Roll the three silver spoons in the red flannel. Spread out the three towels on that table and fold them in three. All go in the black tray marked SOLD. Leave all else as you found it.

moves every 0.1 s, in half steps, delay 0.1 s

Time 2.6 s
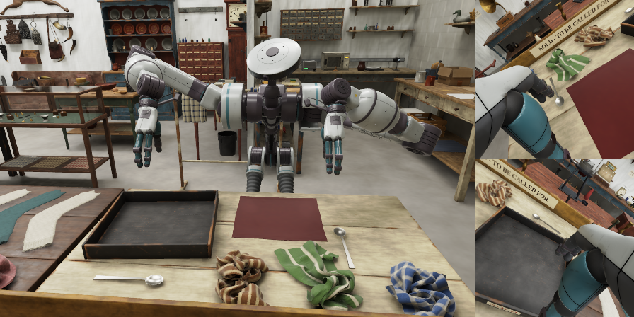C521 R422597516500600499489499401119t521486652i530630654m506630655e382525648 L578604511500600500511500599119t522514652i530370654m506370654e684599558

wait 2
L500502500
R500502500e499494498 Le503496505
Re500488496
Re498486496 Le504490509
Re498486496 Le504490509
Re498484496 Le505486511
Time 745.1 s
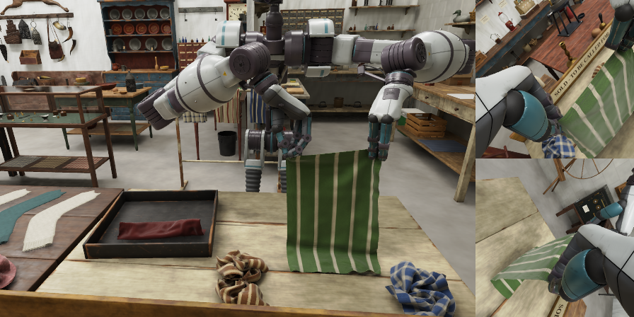C521 R533570446496592462599509512000t519550653i526563655m506558653e430559525 L586570440500600500548500588000t519451654i531439654m506439655e687519538

R504540540499506498500 L505540542498502501500
R503542543498506496500 L505540542498504501500
R503540543498506496500 L505542542e519504531
R503542543498506496500 L503540543498502501500
R503542543499506498500 L503540543496504500500
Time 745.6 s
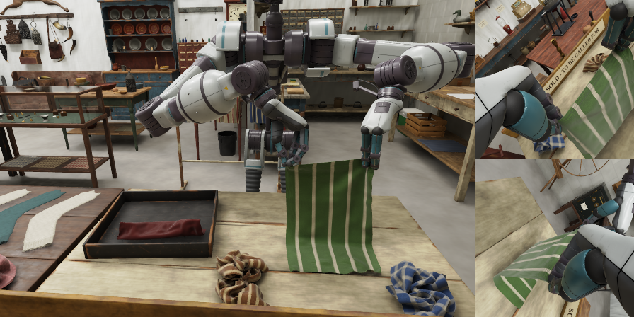C521 R534581458496592461599507507000t519550653i526563655m506558653e425568533 L588581452500600497551502586000t519451654i531439654m506439655e693522546

R504544545499508498500 L504546545
R505542542496508497500 L506542544498504501500
R506542544496506497500 L506542544496504502500
R504542545499504498500 L505544542496502500500
R503542543499504498500 L503544543496504500500
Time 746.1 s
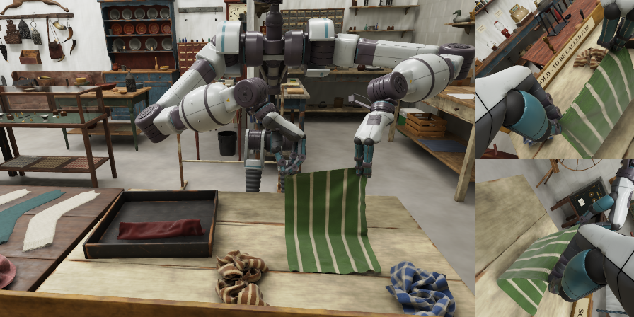C521 R536593469496591459600505501000t519550653i526563655m506558653e421576542 L589593463499600494553506585000t519451654i531439654m506439655e697525555

R503544543499504498500 L504544545
R503542543499504498500 L504542545497504499500
R503542543 L505542542496504500500
R503542543 L505542542496504500500
R506542544 L504544545496506500500
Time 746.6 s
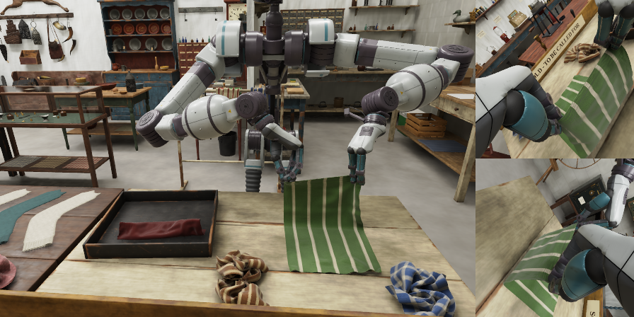C521 R537604481496591458600503497000t519550653i525563655m506558653e418584552 L590604475499599489556509583000t519451654i531439654m506439655e701527563

R506542544 L505544547496506500500
R505544547 L505546547496506500500
R502544546 L505546547496508500500
R502544546 L505546547494508501500
R504544545 L505544547493508499500
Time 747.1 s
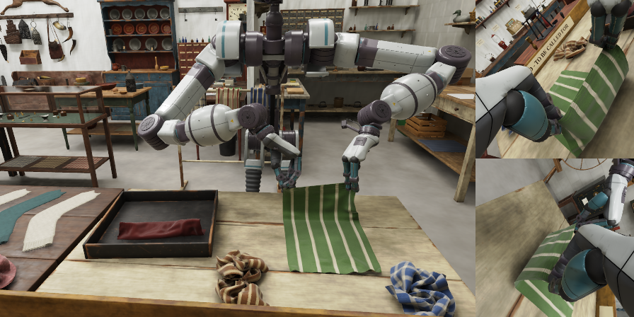C521 R538616493496591458600503498000t519550653i526563655m506558653e416590561 L591616487499599485560513579000t519451654i531439654m506439655e703529570

R506544544 L506544544495506498500
R505540542 L505542542496506500500e504500513
R502540541 L504542540497506499500
R502538537 L502538537497504499500
R502532532 L503534534
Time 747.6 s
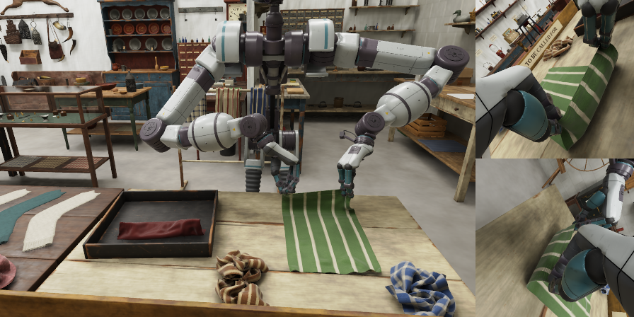C521 R540628505496591458600503498000t519550653i525563655m506558653e415596571 L593628499498598480565516574000t519451654i531439654m506439655e705530575

R501532530 L504534531
R502528528 L504530527
R502518517 L503518516
hold
hold
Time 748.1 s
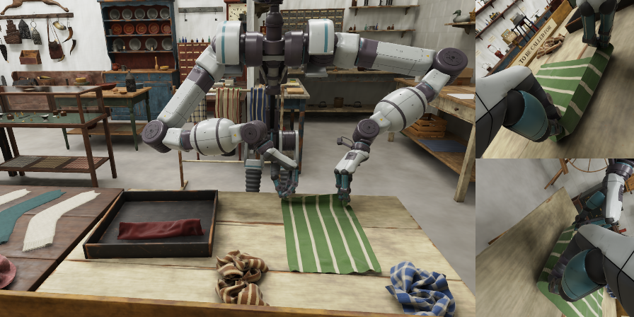C521 R540635512496591458600503498000t519550653i525563655m506558653e414599577 L594636507498598479565517574000t519451654i531439654m506439655e705532577

hold
R501512511 L501512511
R502522521 L502522521
R502524521 L502524523
R501516515 L503516516
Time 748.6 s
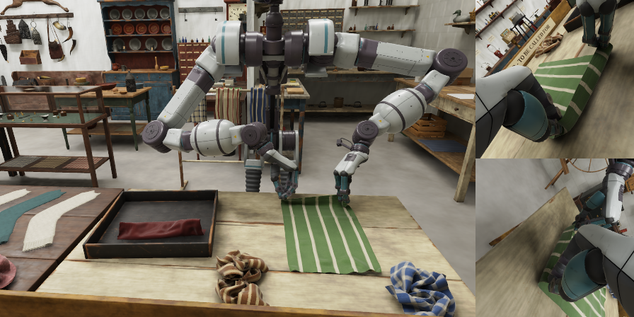C521 R541638515496591458600503498000t519550653i525563655m506558653e414600579 L594638509498598480565517574000t519451654i531439654m506439655e705533578

R500510509 L502510508
hold
hold
hold
R500500504m501496498 L500502504t505474490i498515493m500508495
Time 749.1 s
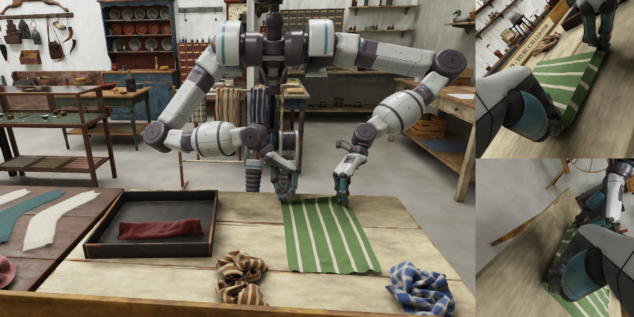C521 R541640517496591458600503498000t519550653i525563655m506558653e414601581 L594641511498598479565517574000t519451654i531439654m506439655e705533578

R500500509t504511495i504491496m500506500 L502502508t504486494i499502499m500499497
R499500512t503490500i504510501m499519502 L503502512t503509499i500484501m500483500
R499500512t503477501i503527500m499531503 L503500514t503524500i501473500m500469502
R500500513t502471501i501528500m500523501 L504500513500502500500t503530501i500474500m500475500
R498500514i500519499m501516500 L505500511t500522501i500479499m500484499
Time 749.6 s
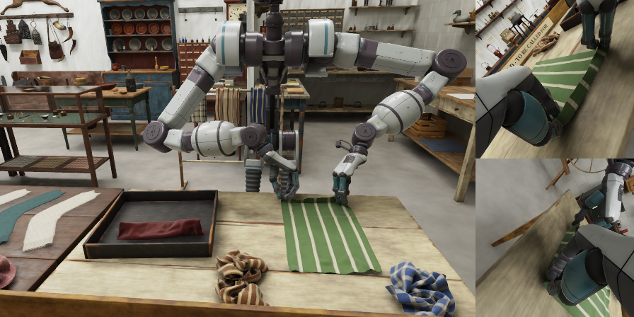C521 R541640519496591458600503497010t521543653i529572655m505575655e414602582 L594641513498598480565517574011t521457652i530426655m506424655e706533579

R495500513t500490500i500509499m501509499 L507500510502504499500t500509500i500491499m500494498
R494500514t500498500 L507498510504506498500m500497500
R492500515i500502500m500503500 L507498510506506499500
R492500515 L509500509508506498500
R494498514 L509500509508506498500i500501500
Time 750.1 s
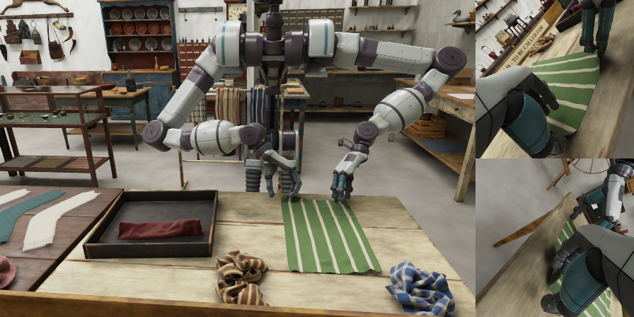C521 R539640523496591458600503498051t522522653i530593654m506593654e412601585 L596641516498598482568515572051t522477653i530406654m506407655e707530581

R494498512 L510498506508506498500
R496500511 L507496505506504499500
R496498511 L507496505506502499500
R498492510504504498500 L505492506508502498500
R501484506509510496500 L504484505510502497500
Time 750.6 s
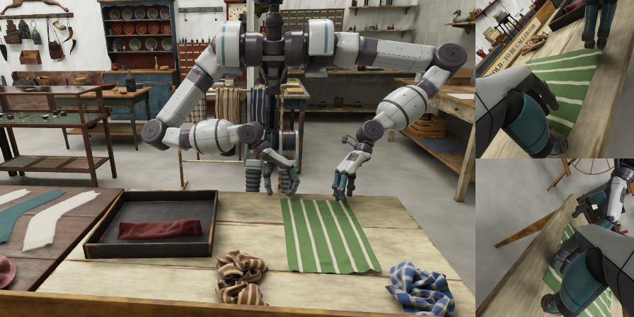C521 R538640526496591458600503498050t522522653i530593654m506593654e410601588 L599640518499599488571509569050t522477653i530407654m506407655e707528583

R502476504514514493500 L504476505511500499500
R501468502516518492500 L505472502511500499500
R499470503517516494500e503496492 L504474503511500499500
R500476500515514495500 L501478502509500500500
R500486500509508496500 L501486502
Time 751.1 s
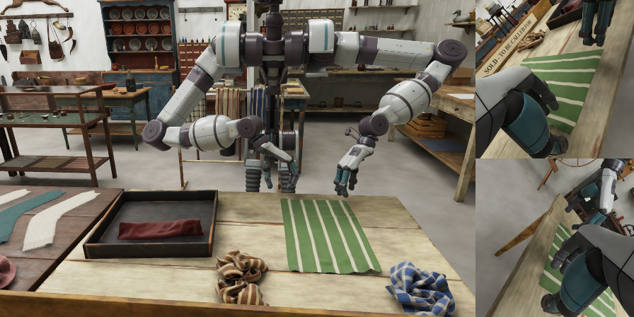C521 R538633528497595470599499485050t522522653i530593654m506593654e411601587 L600634520500600498572502569050t522477653i530407654m506407655e708524585

hold
hold
hold
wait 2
L501500497
R501498497
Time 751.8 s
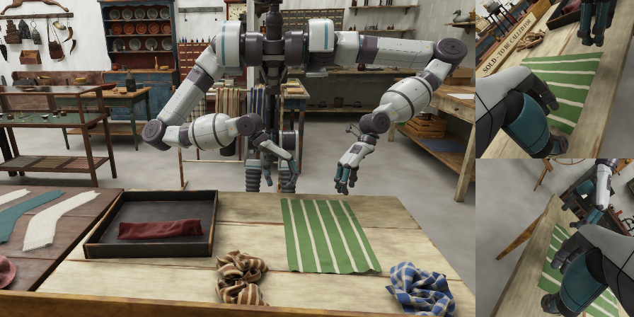C521 R538632528498597474598497481050t522522653i530593654m506593654e411601587 L600633520500600500572500569050t522477653i530407654m506407655e708523586

L502498499
hold
L500500500
hold
R501498493502506499500t500497500i500503500m500503500 L498498492500498500500t500504500i500496500m500496500
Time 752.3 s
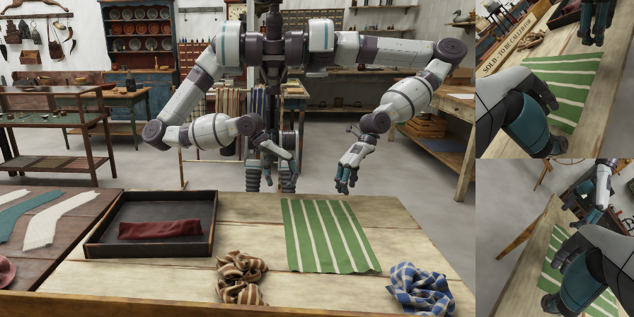C521 R538631528498597474598497481050t522522653i530593654m506593654e411601587 L600632520500600500572500569050t522477653i530407654m506407655e708523586

R500496478505514497500t500493500i500507500m500507500 L498496479500494500500t500507500i500492500m500493500
R502494463510520497500m500507500 L497494466500490500500m500493500
R501492453512524497500 L495492458500488500500
R502492445512528497500 L494492452500488500500t500502500
R503490443513532496500i500501500 L497490448500486500500
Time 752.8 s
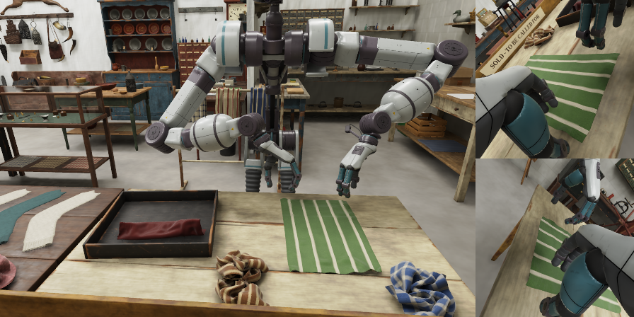C521 R538630520497598482594497465064t522516653i530600654m506600654e415603584 L599631512500600500567500575064t521484653i530400654m506399655e707525582

R502490439513534494500t500499500 L495490444500484500500
R503488437513534494500 L494488443497484499500
R503490437513536496500 L494490441497484499500e488510461
R502492435512536497500 L494490441500484500500
R503494437507534497500 L494494441500486500500
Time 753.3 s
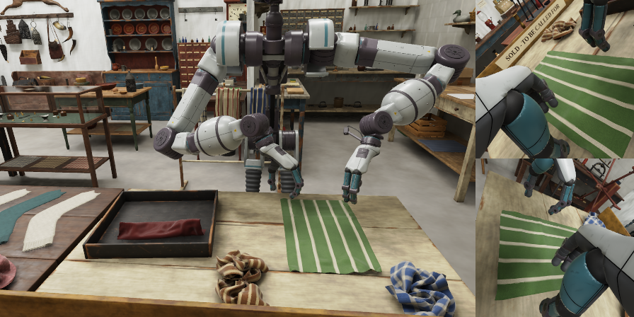C521 R539627503498600496577499437065t522515653i530601654m506601654e425608578 L598628497500600500555500584065t521485653i530399654m506399655e705528574

R503496438504532498500 L495496444500486500500
R503498443502532499500 L495498444497486499500
R502502441499532498500 L495500444497486499500
R503506438497532499500 L494504443498484501500
R504508436496534502500 L492506437498484501500
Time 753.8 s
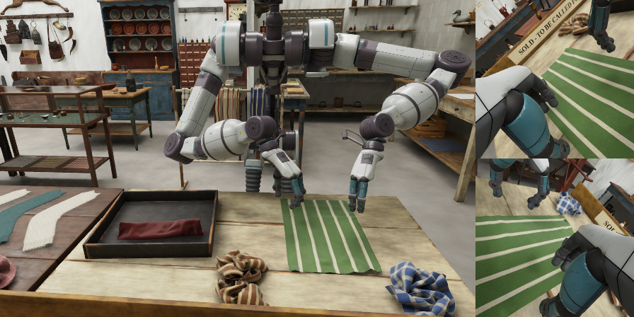C521 R539627489501600501557500418065t522515653i530601654m506601654e437612573 L596628483500600500544500590065t521485653i530399654m506399655e700533564

R505510433496534502500 L493512435497484499500
R504512431496534502500 L491514435497484499500e474520455
R503514434496534502500 L492514437498484501500
R505516437496532500500 L491514440498486501500
R504518445496528500500e540504483 L493518448497488499500
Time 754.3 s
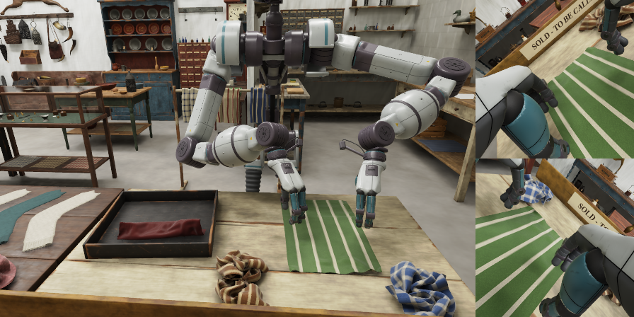C521 R540629470500600500528499404065t522515653i530601654m506601654e451615567 L594630465499600499530501595065t521485653i530399654m506399655e693538552

R503518452496524502500 L493518454496490500500
R502518463496518502500 L494516465496492500500
R504518476498512501500 L496518478498494501500
R500518487498506501500 L498518487
R500518496 L500518496499498498500
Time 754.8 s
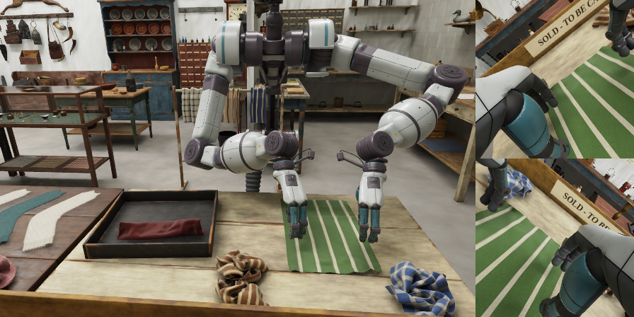C521 R541635458500600498507498400065t522515653i530601654m506601654e460615563 L592636454499600498521502598065t521485653i530399654m506399655e688544545

R500520500 L500520500
R500522500 L500522500
R500524500 L500522500
R501524502 L500522500e496504497
R501520502 L501520502e496502497
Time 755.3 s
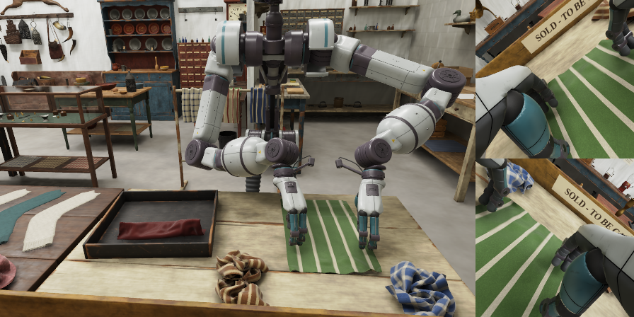C521 R541640458500600498507498400065t522515653i530601654m506601654e460616565 L592641454500600497521503598065t521485653i530399654m506399655e686547545

R500516500 L500518500
R500512500 L500514500
L500506500
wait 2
Rt500504500i500496500m500496500 Lt500496500i500504500m500504500
Rt500505500i500495500m500495500 Lt500495500i500505500m500505500
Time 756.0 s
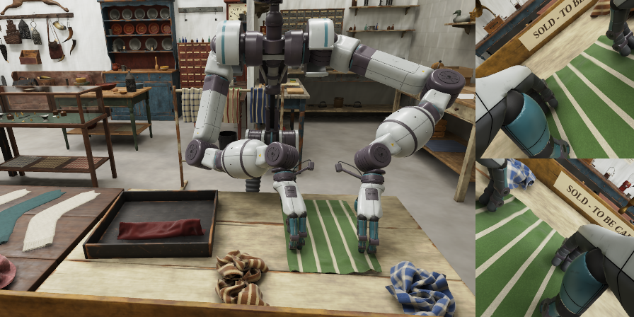C521 R541644458500600498507498400065t522515653i530601654m506601654e461617566 L592645454500600498521502598065t521485653i530399654m506399655e685548544

Ri500495500m500495500 Lm500505500
Rt500505500i500495500m500495500 Lt500495500i500505500m500505500
Rt500504500i500495500m500495500 Lt500496500i500504500m500505500
Rt500504500i500495500m500495500 Lt500496500i500504500m500505500
Rt500504500i500495500m500495500 Lt501496500i500504500m500505500
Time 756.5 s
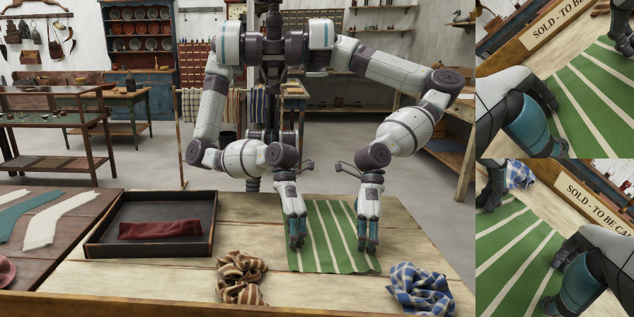C521 R541644458500600498507498400055t521519653i530594654m506594654e461617566 L592645454500600498521502598055t521481653i530405654m506406655e685548544

Rt500505500i500495500m500495500 Lt501495500i500504500m500505500
Rt500505500i500495500m500495500 Li500504500m500505500
Rt500505500i500495500m500495500 Lt500495500i500504500m500505500
Rt500505500i500495500m500495500 Lt500495500i500504500m500505500
Rt500505500i500495500m500495500 Lt500495500m500505500
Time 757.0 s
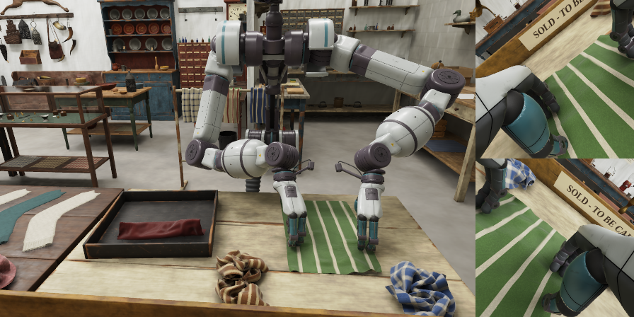C521 R541643458500600498507498400041t521524653i530586654m506586654e461617566 L592645454500600498521502598044t521477653i530412654m506414655e685548544

Rt500506500i500495500m500495500 Lt500495500i500503501m500505500
Rt500506500i500495500m500495500 Lt501495500i500503501m500505500
Rt500506500i500495500m500495500 Lt501494500i500504500m500505500
Rt500506500i500495500m500495500 Lt501494500i500507500m500506500
Rt500506500i500495500m500495500 Lt500494500i500507500m500506500
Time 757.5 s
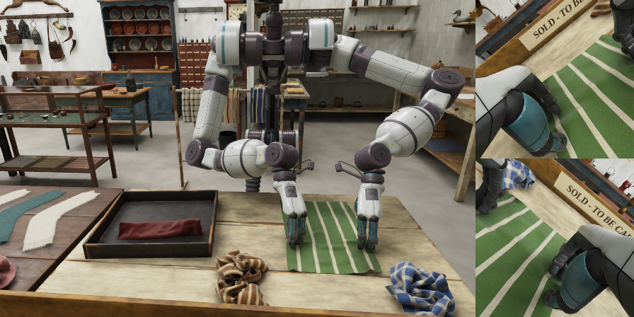C521 R541643458500600498507498400027t521531654i530578655m506578655e461617566 L592645454500600498521502598032t521472653i530417655m506422655e685548544

Rt500506500i500495500m500495500 Lt500494500m500506500
Rt500506500i500495500m500495500 Lt500494500i500507500m500506500
Rt500507500i500495500m500495500 Lt500494500i500507500m500506500
Rt500507500i500494500m500495500 Lt500493500i500507500m500506500
Rt500507500i500494500m500495500 Lt500493499i500507499m500506499
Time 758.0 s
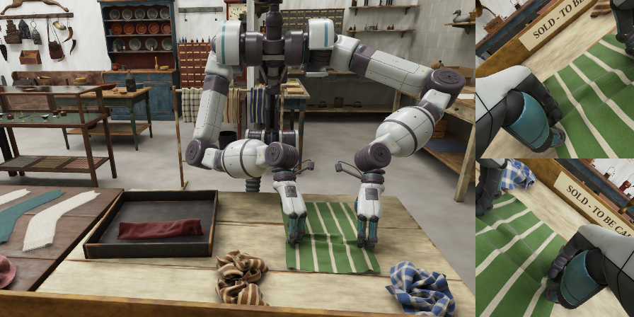C521 R541643458500600498507498400012t521539654i530571655m506570655e461617566 L592645454500600498521502598015t521465654i530427655m506431655e685548544

Rt500507500i500494500m500495500 Lt500493499i500507499m500506499
Rt500507499i500493499m500494499 Lt500493500i500506500m500505500
Rt501508499i500494499m500494500 Li500505500
Lt500495500i500505499
Rt502513496i500492497m500497498 Lt501492500
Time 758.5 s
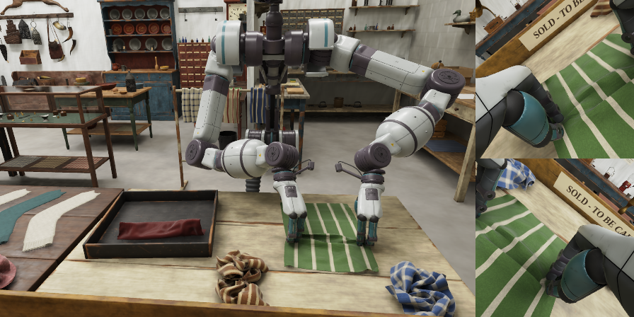C521 R541643458500600497507497400000t520545654i530565655m506564655e461617566 L592645454500600497521502598000t521457654i530436655m506439655e685548544

Rt503523493i499485495m500493496 Lt501492499
Rt504531489i499481492m501490495 Lt501492498i499504499m500502499
Rm501490495 Lt502483494i499511496m501505497
Lt503475491i499517493m501508496
Rt503528489 Lt503472489i499518492
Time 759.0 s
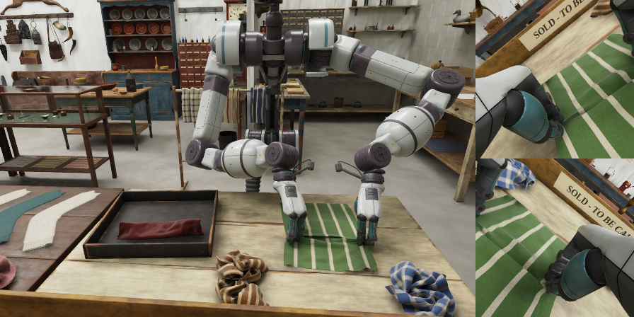C521 R541643458500600497507497400000t521547654i532563655m506563655e461617566 L592644454500600497521502598000t521455654i530437655m506439655e685548544

Li498517493m501507496
Ri494484493
hold
Lm500507496
Ri502481492
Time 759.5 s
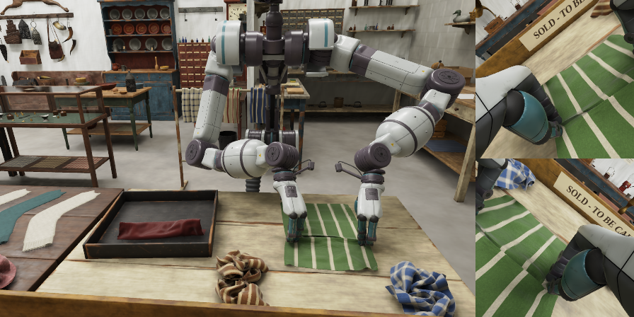C521 R541643458500600497507497400000t518548654i527563655m506563655e461617566 L592645454500600497521503598000t519455654i526438654m507440654e685548544

hold
hold
L501502502490500503500
L502500504482500504500t504478492i503512495m500502498
L504500505480500505500t503494497i503498499m500490500
